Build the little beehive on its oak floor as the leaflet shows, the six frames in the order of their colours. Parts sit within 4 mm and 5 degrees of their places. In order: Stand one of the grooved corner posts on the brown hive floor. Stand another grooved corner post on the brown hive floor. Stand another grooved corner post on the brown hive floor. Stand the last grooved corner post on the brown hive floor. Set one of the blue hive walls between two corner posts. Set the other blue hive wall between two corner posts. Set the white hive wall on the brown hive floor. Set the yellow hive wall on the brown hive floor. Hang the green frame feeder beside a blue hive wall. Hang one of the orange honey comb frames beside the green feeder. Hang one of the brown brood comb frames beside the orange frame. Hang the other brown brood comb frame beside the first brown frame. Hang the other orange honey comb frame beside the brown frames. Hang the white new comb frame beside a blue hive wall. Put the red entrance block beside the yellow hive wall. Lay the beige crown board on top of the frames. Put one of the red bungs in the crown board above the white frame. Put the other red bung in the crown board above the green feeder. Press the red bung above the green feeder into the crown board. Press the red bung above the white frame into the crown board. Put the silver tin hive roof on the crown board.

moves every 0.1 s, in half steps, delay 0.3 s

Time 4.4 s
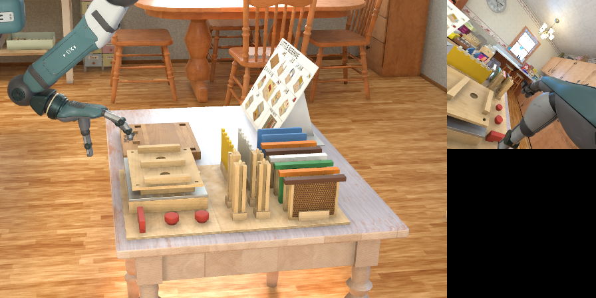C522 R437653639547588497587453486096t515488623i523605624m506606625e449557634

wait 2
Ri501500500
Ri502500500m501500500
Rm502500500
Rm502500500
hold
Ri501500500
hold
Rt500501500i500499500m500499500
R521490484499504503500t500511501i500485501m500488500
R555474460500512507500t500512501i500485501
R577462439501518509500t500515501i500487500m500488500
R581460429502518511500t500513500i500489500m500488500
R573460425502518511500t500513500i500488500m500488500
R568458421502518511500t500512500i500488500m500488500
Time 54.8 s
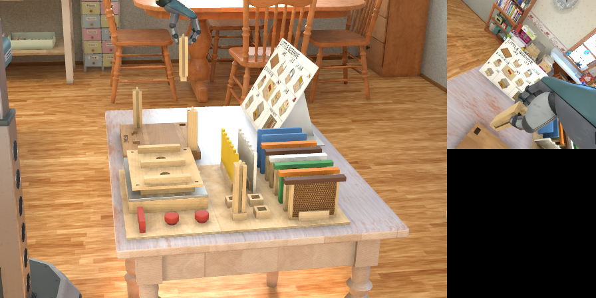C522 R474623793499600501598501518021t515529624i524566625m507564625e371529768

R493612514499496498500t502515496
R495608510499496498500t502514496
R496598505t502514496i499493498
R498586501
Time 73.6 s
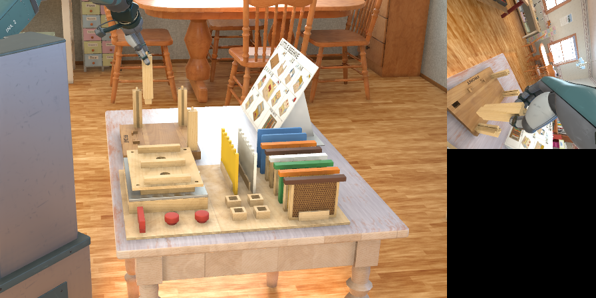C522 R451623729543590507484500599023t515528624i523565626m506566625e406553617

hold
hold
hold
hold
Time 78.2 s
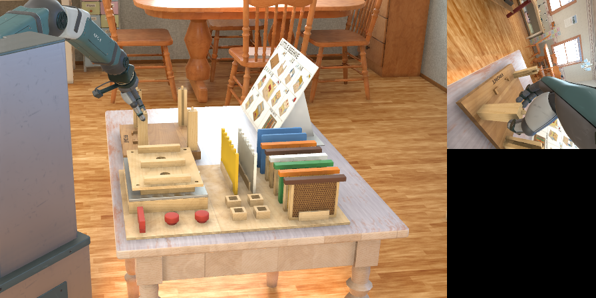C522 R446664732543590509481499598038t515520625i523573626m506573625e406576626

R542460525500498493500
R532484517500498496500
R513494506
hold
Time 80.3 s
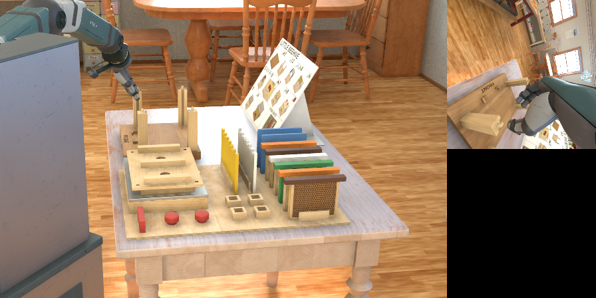C522 R439651736545588514470500595038t515520625i523573626m506573625e407574622

B444498568
R497500499 B441498574
B439497578
B438497580
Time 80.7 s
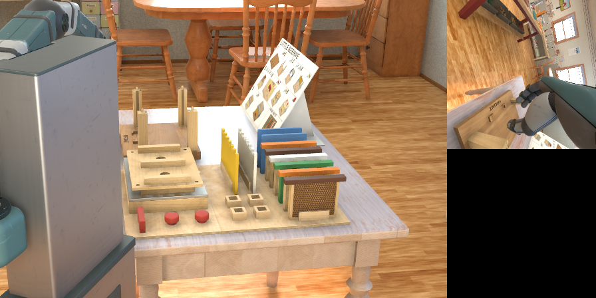C522 R421651732541588522453500588038t515520625i523573626m506573625e410575614

B438497581
B440497579
B442497578
B446497574
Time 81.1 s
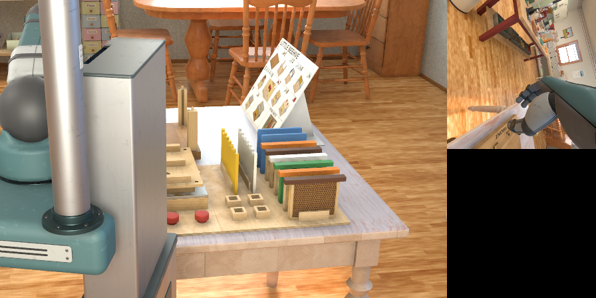C522 R399651721535588531434500575038t515520625i523573626m506573625e415574604

B450497567
B455498560
R500500500 B461498550
R501500502 B469499542
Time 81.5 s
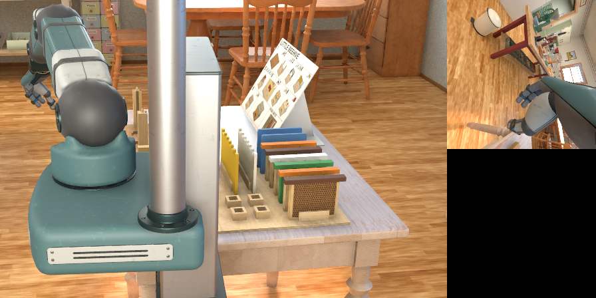C522 R380651706527588538419500559038t515520625i523573626m506573625e422574595

B477499532
B484499521
R500500500 B492500511
R503500501 B498500500
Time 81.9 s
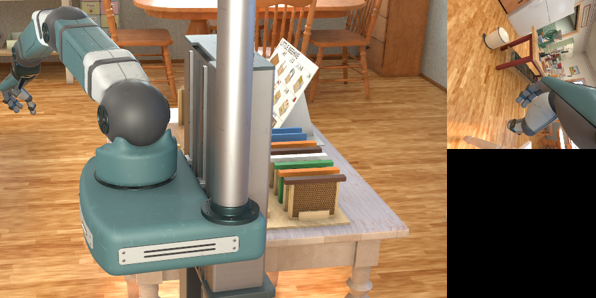C522 R370651695522588542412500547038t515520625i523573626m506573625e427574591

B501500490
B501500480
B500500470
R504500502 B500500459
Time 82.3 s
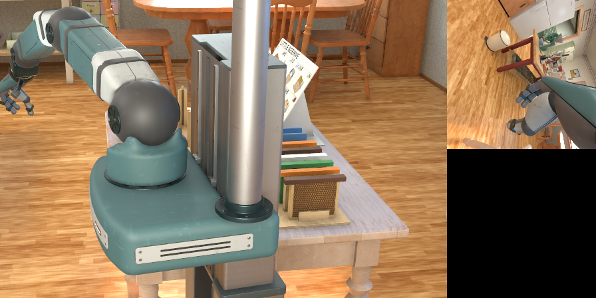C522 R370651694521588542411500545038t515520625i523573626m506573625e429574590

R501500502500500500500 B500500449
R501500502 B500500441
B500500434
R503500501 B500500429
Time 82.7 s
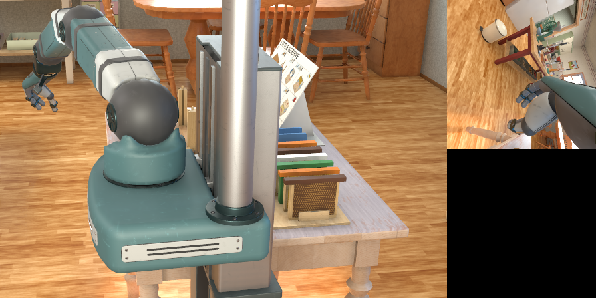C522 R388651705525588540416500554038t515520625i523573626m506573625e435574595

B500500424
B499500421
B499500418
R502498499 B500499418
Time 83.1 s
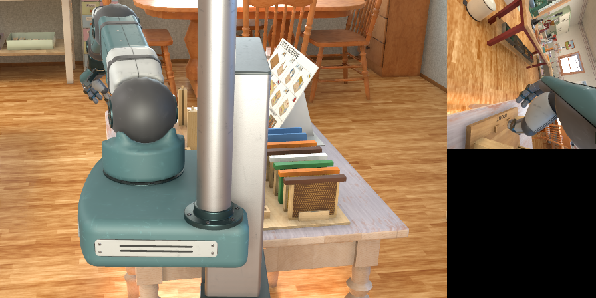C522 R426651721533588534428500570038t515520625i523573626m506573625e449575603

B500499419
B500500421
B500499424
B500499429
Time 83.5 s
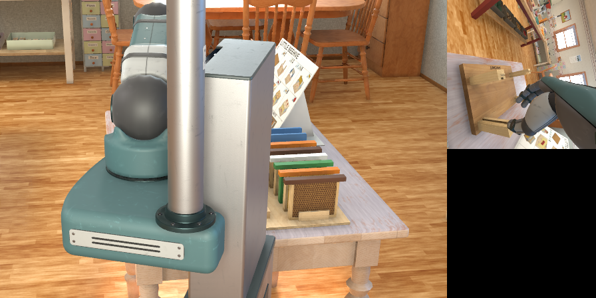C522 R475651730540588525447500585038t515520625i523573626m506573625e470575610

B500499436
R497500499 B499499443
B499499451
B500499460
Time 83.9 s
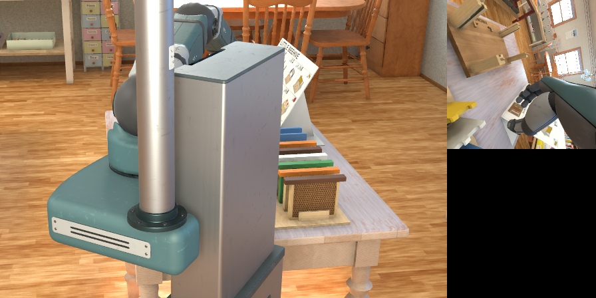C522 R520651727544588516467500594038t515520625i523573626m506573625e489575612

B500499470
R498500501 B500499481
R498500501 B499499491
R497500499
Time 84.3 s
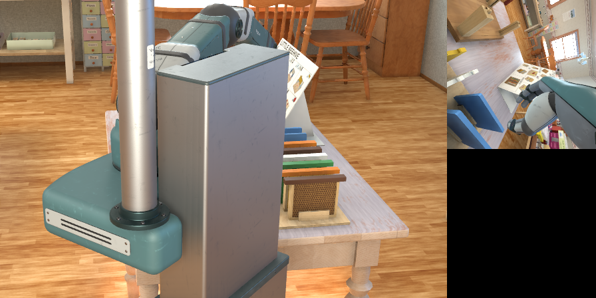C522 R547651721546588509480500598038t515520625i523573626m506573625e502575610

hold
R500498500
hold
hold
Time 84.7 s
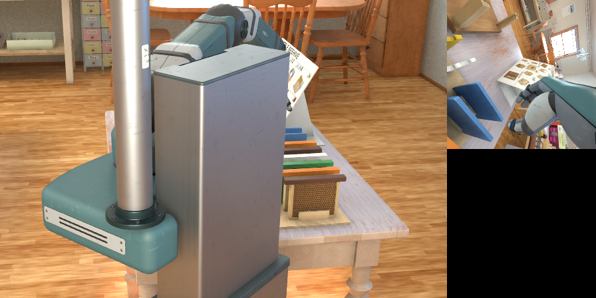C522 R552651719546588508482500598038t515520625i523573626m506573625e505575610

R489538502t500505500i500496500m501496500 B500500500
R480576506501498502500t500506500i500494500m501495500
R481588507t500506500m500495500
R487574506t500502500i500498500
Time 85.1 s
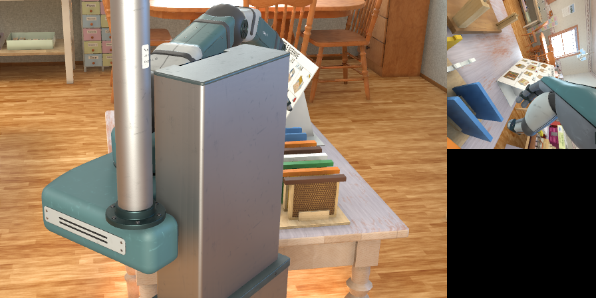C522 R552651720546588509482500598038t515521625i523573626m506573625e505575609

R491558501t500505499i500497499m500497499
R496544500t500501500i500499500m500499500
R498524501t500507498i500496499m500496499
Rt501513496i499493498m500493498
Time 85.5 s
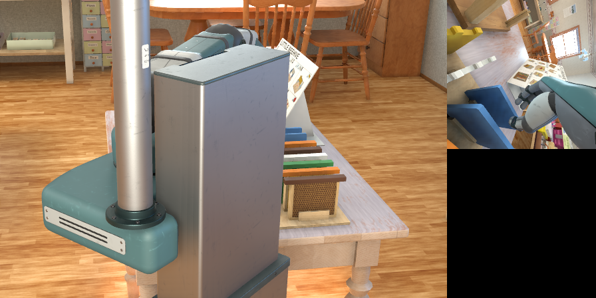C522 R548669721545589509481500598026t516526625i523568626m506568625e505585612

Rt500503500i500499500m500499500
Rt499495502
R500500500
hold
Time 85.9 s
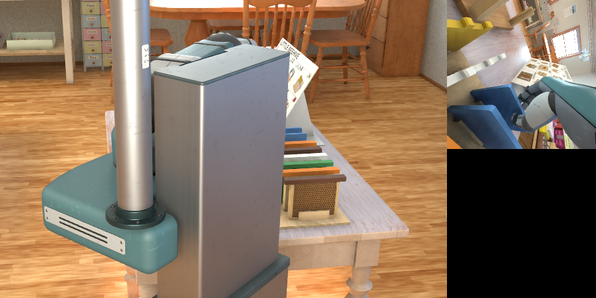C522 R548673721545589509481499598011t516536622i523562624m506562624e504590612

Rt500503500i500498500m500497500
Rt500506499i500496500m500496500
Rt500506500m500496500
Rt500505500i500496500m500496500
